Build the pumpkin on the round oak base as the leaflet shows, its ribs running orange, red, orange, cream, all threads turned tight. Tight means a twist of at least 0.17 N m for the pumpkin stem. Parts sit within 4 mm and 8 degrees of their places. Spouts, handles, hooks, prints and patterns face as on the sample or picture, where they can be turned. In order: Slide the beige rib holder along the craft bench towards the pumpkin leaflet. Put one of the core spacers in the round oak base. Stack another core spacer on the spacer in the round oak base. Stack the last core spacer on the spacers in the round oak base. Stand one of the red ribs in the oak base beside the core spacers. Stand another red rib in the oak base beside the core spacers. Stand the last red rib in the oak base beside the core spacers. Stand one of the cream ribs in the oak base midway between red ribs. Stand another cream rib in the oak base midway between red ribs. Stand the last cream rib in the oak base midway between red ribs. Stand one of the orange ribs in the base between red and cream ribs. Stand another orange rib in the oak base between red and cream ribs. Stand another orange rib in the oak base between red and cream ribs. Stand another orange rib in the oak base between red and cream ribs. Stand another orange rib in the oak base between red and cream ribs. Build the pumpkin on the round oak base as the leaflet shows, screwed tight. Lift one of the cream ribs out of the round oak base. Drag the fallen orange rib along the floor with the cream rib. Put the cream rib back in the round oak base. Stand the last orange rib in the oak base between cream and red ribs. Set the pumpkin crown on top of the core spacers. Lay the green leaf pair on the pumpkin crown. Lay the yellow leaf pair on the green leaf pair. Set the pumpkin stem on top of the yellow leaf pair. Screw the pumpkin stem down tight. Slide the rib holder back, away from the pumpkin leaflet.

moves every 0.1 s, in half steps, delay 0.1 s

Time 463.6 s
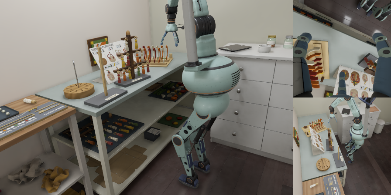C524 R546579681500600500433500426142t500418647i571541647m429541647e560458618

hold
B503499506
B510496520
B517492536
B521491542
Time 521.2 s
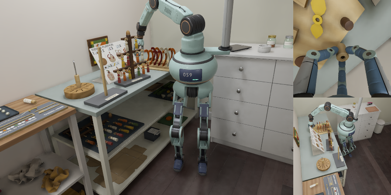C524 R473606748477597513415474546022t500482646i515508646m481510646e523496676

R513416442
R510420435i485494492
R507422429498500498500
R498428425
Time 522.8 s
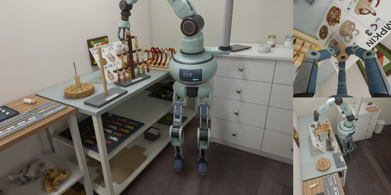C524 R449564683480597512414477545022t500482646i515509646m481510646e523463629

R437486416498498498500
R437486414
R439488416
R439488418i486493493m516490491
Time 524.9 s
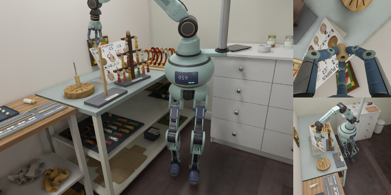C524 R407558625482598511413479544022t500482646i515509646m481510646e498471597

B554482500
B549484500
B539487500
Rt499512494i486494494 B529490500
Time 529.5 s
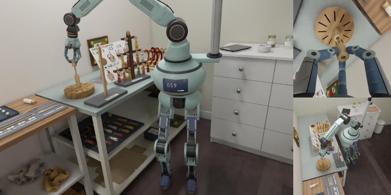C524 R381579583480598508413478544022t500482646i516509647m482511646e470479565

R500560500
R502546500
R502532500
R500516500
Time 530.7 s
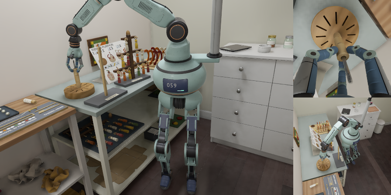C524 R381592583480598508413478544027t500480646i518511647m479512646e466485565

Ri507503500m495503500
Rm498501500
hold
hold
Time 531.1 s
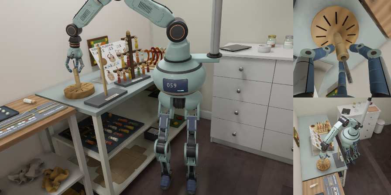C524 R381592583480598508413478544042t500471646i525514647m475515646e466485565

R500496500
R500484500
R500468500t500504500i495497499m504498500
R498454500
R498444502i495498500m504498500
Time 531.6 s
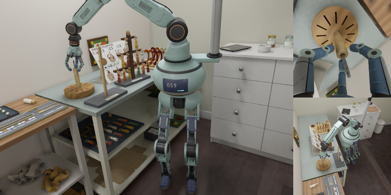C524 R381588583480598508413478544040t500472646i524514647m476514646e467483565

R500440508i498499499m502499499
R501434516500502498500t500505498i493496497m507496497
R512438528t500501500i497498499m503498499
R524442542499502496500t500505498i493496497m507496497
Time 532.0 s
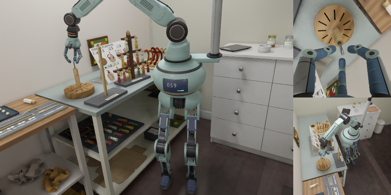C524 R381575584480598508413479544030t500476646i519511645m480511645e471478565

R542446557499504494500t500509497i489494495m511494495
R555452573498504492500t500500501i500500501m500500501
R562460578500504492500t500496503i508504504m493504504
R568466581500504492500t500494503
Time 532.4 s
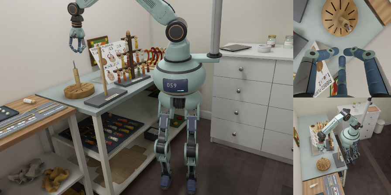C524 R391562598485598508413483547016t500481645i512507643m487507643e480470572

R572474580500506492500
R572478580500506492500
R573480582500504492500
R572482578498504492500
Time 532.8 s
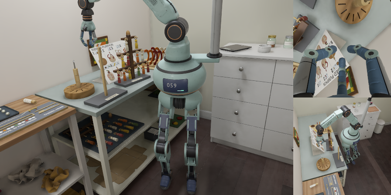C524 R405557614489599508414487549030t500477647i520511647m480511647e486465576

R574484577499504494500
R578486579501504494500
R578488577501504494500
R580490576500504492500
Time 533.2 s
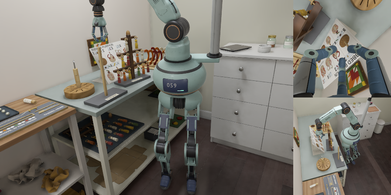C524 R421554631494599508415491552030t500477647i520511647m480512647e493462582

R577492575
R579494574501502494500
R583496574501504494500
R583500572
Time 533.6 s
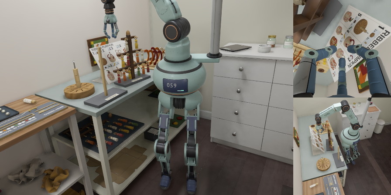C524 R441552649499600508416495554030t500477647i520511647m480512647e501459589

R583502570501502496500
R587504571
R587506569501502496500
R586508565
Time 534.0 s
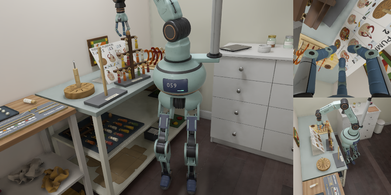C524 R460552665501600508417496555030t500477647i520511647m480512647e507458596

R588512565
R589516562
R591522560
R591526558
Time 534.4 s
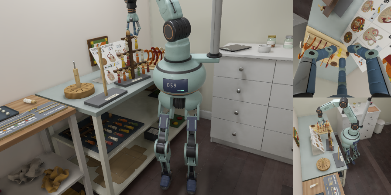C524 R477555677502600508417497556030t500477647i520511647m480512647e512459601

R590532556
R587538552
R587546549
R584552547
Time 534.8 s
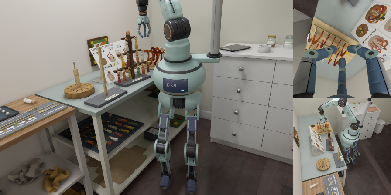C524 R497562689502600508417497556030t500477647i520511647m480512647e519461610

R581558541502502498500
R574562537
R559566529
R541562521
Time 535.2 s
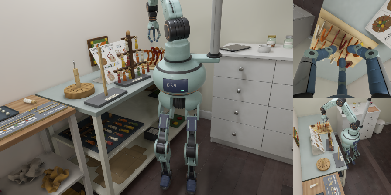C524 R516576699503600508417497556030t500477647i520511647m480512647e526468623

R522552510
R509536502
R502518502
R500506500
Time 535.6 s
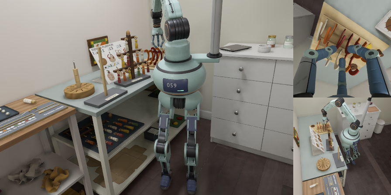C524 R520585701503600508417498556030t500477647i520511647m480512647e527471627

hold
hold
R504512499
R508524500500500502500
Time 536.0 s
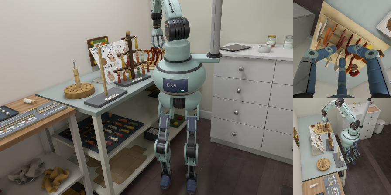C524 R520586701503600509417497556030t500477647i520511647m480512647e527472628

R506534501
R504536501
R500532500
R500522500502500500500
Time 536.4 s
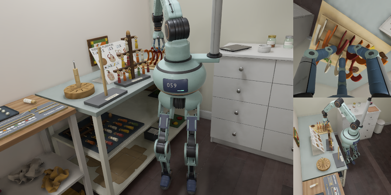C524 R522594701502600509417497556030t500477647i520511647m480512647e527475631

R500514500
hold
hold
Rt500505500i495498500m504497500
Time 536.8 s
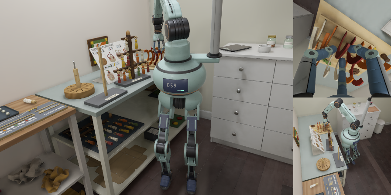C524 R521596701502600509417497556030t500477647i520511647m480512647e527476632

hold
Rt500505500i495498500m505497500
Rt500505500i495497500m505497500
Rt500505500i495497500m505498500
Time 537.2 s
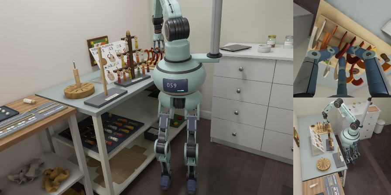C524 R521596701502600509417496556018t500483647i515509647m485508647e527476632

Rt500505500i495497500m505497500
Rt500505500i495497500m505497500
Rt500505500i495497500m505497500
Rt500500499i495497499m506497499
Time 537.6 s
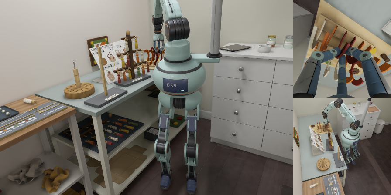C524 R521596701502600510417496556009t500488647i510506647m489506648e527476632

Rt500500499i494496499m506496499
Rt500506497i494496496m506496496
Rt500514494i488492492m511492492
Rt500520490i482488486m518488486
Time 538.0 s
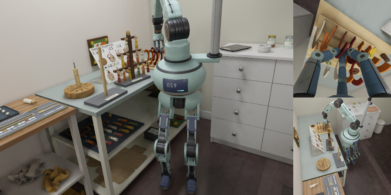C524 R521596701502600510417496556003t500488647i507505647m493505647e527476632

Rt500520489i480487484m521487484
R500498500
R500492500t500518490
R500486500m519487485
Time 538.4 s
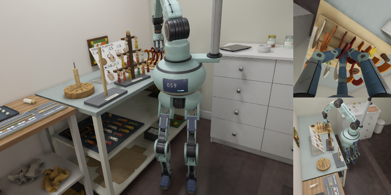C524 R521595701502600509417497556001t500490646i506505646m494505646e527475631

R500478500
R502474500
R502474498
R500478500
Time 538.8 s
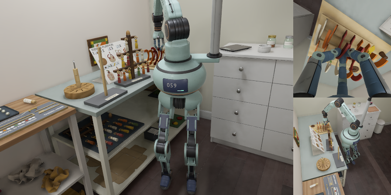C524 R522591701502600510417496556001t500490646i505505646m494505646e527474630

R500488500
hold
hold
R499482496500502500500
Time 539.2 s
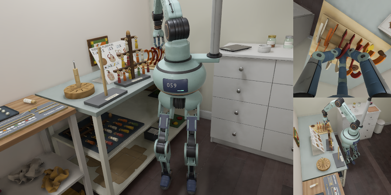C524 R522589701502600510417496556001t500490646i505505646m494505646e527472628

R498462490500504500500
R494438477502512502500
R489422461502520502500
R482412448502526502500
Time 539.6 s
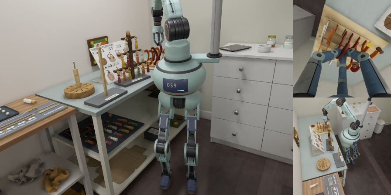C524 R521579698502599511421495561001t500490646i505505646m494505646e528468623

R475410444502530502500
R464412442505534503500
R457416443505536505500
R445422445503538507500
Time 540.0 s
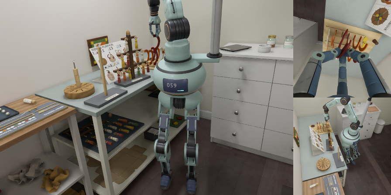C524 R514560686503599514438491578000t500490647i505505646m495505646e527457605

R433430450503538507500
R420440456506536509500
R409448462506536511500
R404460465503534514500
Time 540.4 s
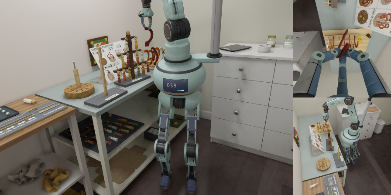C524 R496544674501598518466483592000t500490647i505505646m495505646e524451587

R400468468503534514500
R398474465503534514500
R395480463501534514500
R396486459499534515500
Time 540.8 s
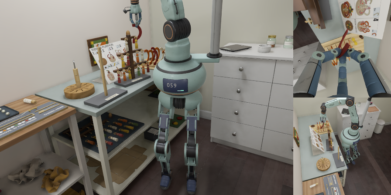C524 R474538666496598520492479597000t500490647i505505646m495505646e519451583

R400490454499534515500
R404492445496534513500
R408494436494536513500
R415494429492536512500
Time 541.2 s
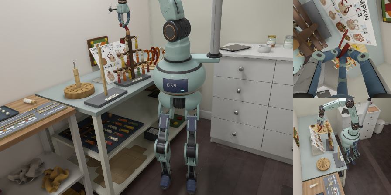C524 R455536657493598520516481597000t500490647i505505646m495505646e515452581

R424496421492536510500
R429498416489536508500
R434500409487538509500
R440502408487536507500
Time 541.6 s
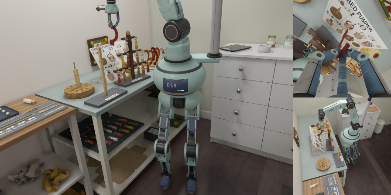C524 R439535639491598516542489590000t500490647i505505646m495505646e510453577

R443502405489536504500
R447506402486536503500
R447510402486536503500
R447514404486536503500
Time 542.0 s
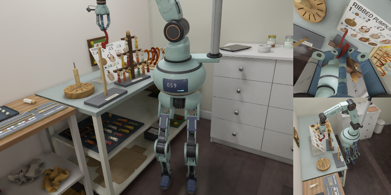C524 R427536618492599509565498576000t500490647i505505646m495505646e506454572

R447518404486536501500
R447524404485536499500
R448530408487536498500
R443536413488534500500
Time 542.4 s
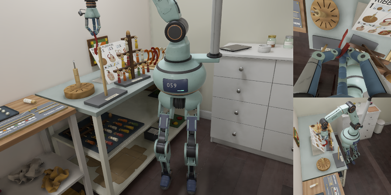C524 R415541597494600502583504555000t500490647i505505646m495505646e499457568

R442544420488534500500
R439554426489534498500
R434560433491532498500
R434568441492530500500
